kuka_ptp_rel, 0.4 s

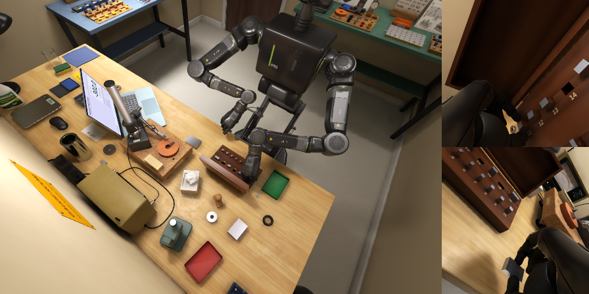R joints 57 30 -97 126 12 -106 88, 350 -101 804, 6 -24 -97, 100 0 6, 8, tips 17 30 107, 18 61 109, 7 45 66, -10 42 59, -22 41 54. L joints 61 29 -83 97 19 -90 65, 516 157 808, 1 38 -93, -100 -5 -3, 5, tips 16 -32 124, 16 -62 125, 6 -42 72, -10 -41 64, -21 -39 58. Torso joints 297. Base. Camera 943 254 1712, -45 -30 -84, -60 80 4

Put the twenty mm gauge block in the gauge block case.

R: PTP_REL {A1 0.03, A2 0.00, A3 0.03, A4 0.05, A5 0.04, A6 -0.06, A7 -0.01}
R: GRIP(3.8)
L: PTP_REL {A1 0.81, A2 0.39, A3 0.69, A4 1.28, A5 0.90, A6 -1.08, A7 -0.80}
L: GRIP(7.1)
L: SET_thumb({thumb_x -0.5, thumb_y 1.4, thumb_z 0.0})
L: SET_index({index_x -0.7, index_y -2.4, index_z 0.1})
L: SET_middle({middle_x 0.1, middle_y -1.1, middle_z 1.1})
L: SET_ring({ring_x -0.1, ring_y 0.9, ring_z 1.5})
